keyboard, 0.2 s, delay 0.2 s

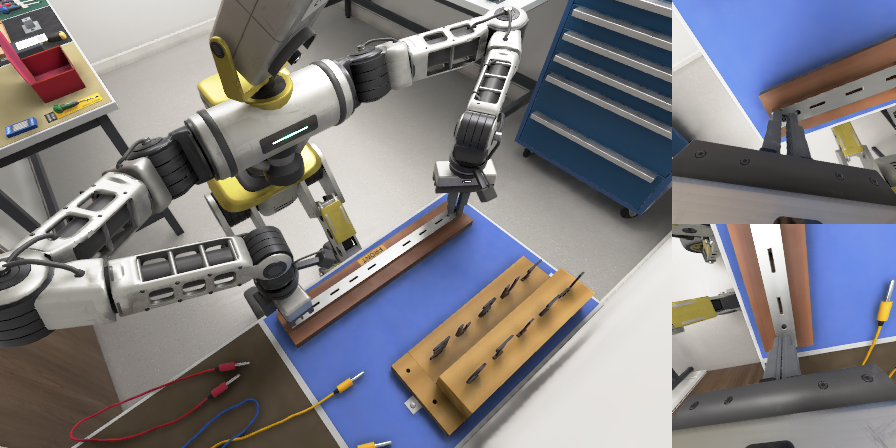R -130 659 296, 1 100 -1, 62 -1 -78, 0. L 215 661 535, 1 100 -1, -100 1 1, 9. Base. Camera 1439, -6 79 60, 100 7 0

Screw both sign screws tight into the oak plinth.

R> z16 L> x9
